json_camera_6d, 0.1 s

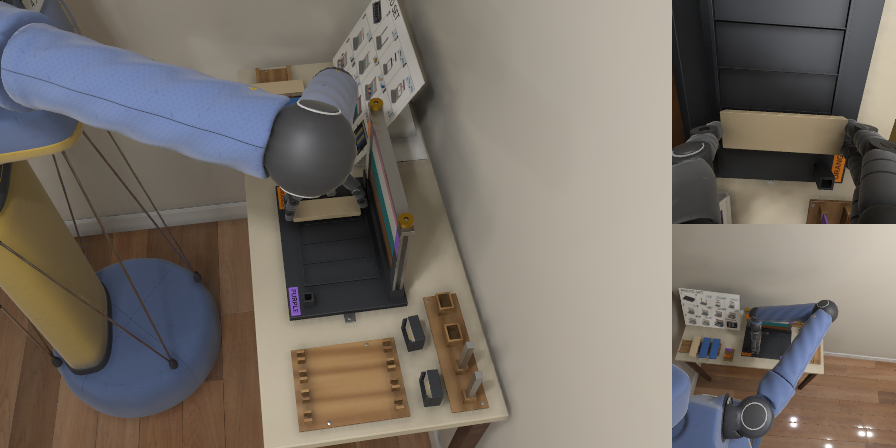R -26 -44 1454, -1 59 81, -99 11 -9, 152, tips 0 -91 177, 15 86 178, -15 86 178. Base. Camera 2066, 0 -58 -81
{"arm": {"position": [-0.026, -0.044, 1.454], "rotation": [0.140, 0.802, -0.581, -0.990, 0.111, -0.087], "gripper": 0.152, "thumb": [0.000, -0.091, 0.177], "index": [0.015, 0.086, 0.178], "middle": [-0.015, 0.086, 0.178]}, "base": [0.000, 0.000, 0.000]}

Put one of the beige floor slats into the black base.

{"arm": {"position": [-0.024, -0.045, 1.455], "rotation": [0.149, 0.807, -0.572, -0.989, 0.118, -0.092], "gripper": 0.139, "thumb": [0.000, -0.066, 0.183], "index": [0.015, 0.066, 0.183], "middle": [-0.015, 0.066, 0.183]}, "base": [0.000, 0.000, 0.000]}
